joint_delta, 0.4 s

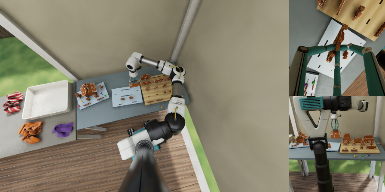R joints 76 40 -79 86 -101 91 58, 556 -154 211, 0 0 -100, -98 22 0, 2, tips 0 -10 199, 5 3 198, -3 4 199. Torso joints 524. Base. Camera 28 -32 1185, 33 -14 -93, -40 -92 0

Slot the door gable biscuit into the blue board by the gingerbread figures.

R493379475492477495623518t500522492i485486492m516478489 B500500500
